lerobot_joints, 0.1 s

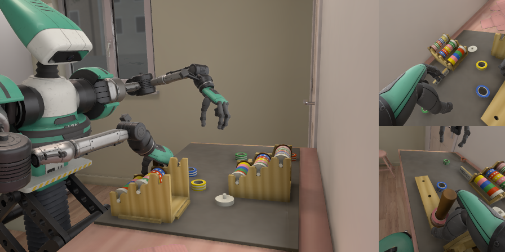R joints 84 34 -88 117 -105 47 -142, 363 102 902, -32 25 -91, 61 80 1, 63, tips 15 9 124, 23 87 125, 6 88 125, -10 41 61, -22 40 54. L joints 107 91 -87 113 102 -63 7, 467 333 1022, -7 -19 -98, -95 31 0, 64, tips 15 -7 124, 24 -86 126, 7 -86 126, -10 -40 66, -22 -39 59. Torso joints 227. Base. Camera 878 -763 1260, -41 89 -20, 91 41 -4
{"right_j1.pos": 83.6, "right_j2.pos": 33.9, "right_j3.pos": -87.7, "right_j4.pos": 116.7, "right_j5.pos": -105.0, "right_j6.pos": 46.7, "right_j7.pos": -141.6, "right_grip.pos": 66, "right_thumb_x.pos": 15.1, "right_thumb_y.pos": 8.7, "right_thumb_z.pos": 124.1, "right_index_x.pos": 23.4, "right_index_y.pos": 86.5, "right_index_z.pos": 125.2, "right_middle_x.pos": 6.5, "right_middle_y.pos": 87.7, "right_middle_z.pos": 124.8, "right_ring_x.pos": -9.9, "right_ring_y.pos": 41.2, "right_ring_z.pos": 60.6, "right_little_x.pos": -21.7, "right_little_y.pos": 39.8, "right_little_z.pos": 54.3, "left_j1.pos": 106.8, "left_j2.pos": 90.7, "left_j3.pos": -87.3, "left_j4.pos": 112.8, "left_j5.pos": 102.0, "left_j6.pos": -62.6, "left_j7.pos": 7.0, "left_grip.pos": 67, "left_thumb_x.pos": 14.7, "left_thumb_y.pos": -6.8, "left_thumb_z.pos": 124.4, "left_index_x.pos": 23.9, "left_index_y.pos": -86.2, "left_index_z.pos": 125.8, "left_middle_x.pos": 6.7, "left_middle_y.pos": -85.9, "left_middle_z.pos": 125.7, "left_ring_x.pos": -9.7, "left_ring_y.pos": -40.0, "left_ring_z.pos": 66.0, "left_little_x.pos": -21.5, "left_little_y.pos": -39.5, "left_little_z.pos": 59.4, "t1.pos": 227.5, "forward.pos": 0.0, "left.pos": 0.0, "turn_left.pos": 0.0}

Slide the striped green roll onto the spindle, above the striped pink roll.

{"right_j1.pos": 85.3, "right_j2.pos": 34.3, "right_j3.pos": -86.4, "right_j4.pos": 117.5, "right_j5.pos": -103.8, "right_j6.pos": 48.4, "right_j7.pos": -140.7, "right_grip.pos": 68, "right_thumb_x.pos": 15.2, "right_thumb_y.pos": 6.5, "right_thumb_z.pos": 124.1, "right_index_x.pos": 23.2, "right_index_y.pos": 86.6, "right_index_z.pos": 125.1, "right_middle_x.pos": 6.5, "right_middle_y.pos": 86.5, "right_middle_z.pos": 124.9, "right_ring_x.pos": -10.0, "right_ring_y.pos": 41.0, "right_ring_z.pos": 61.9, "right_little_x.pos": -20.9, "right_little_y.pos": 39.6, "right_little_z.pos": 58.1, "left_j1.pos": 102.9, "left_j2.pos": 87.2, "left_j3.pos": -89.4, "left_j4.pos": 99.4, "left_j5.pos": 111.9, "left_j6.pos": -61.8, "left_j7.pos": -11.0, "left_grip.pos": 67, "left_thumb_x.pos": 14.6, "left_thumb_y.pos": -6.9, "left_thumb_z.pos": 124.4, "left_index_x.pos": 23.8, "left_index_y.pos": -86.4, "left_index_z.pos": 125.8, "left_middle_x.pos": 6.7, "left_middle_y.pos": -86.6, "left_middle_z.pos": 125.7, "left_ring_x.pos": -9.8, "left_ring_y.pos": -40.1, "left_ring_z.pos": 65.4, "left_little_x.pos": -21.3, "left_little_y.pos": -39.4, "left_little_z.pos": 59.0, "t1.pos": 227.4, "forward.pos": 0.0, "left.pos": 0.1, "turn_left.pos": 0.0}
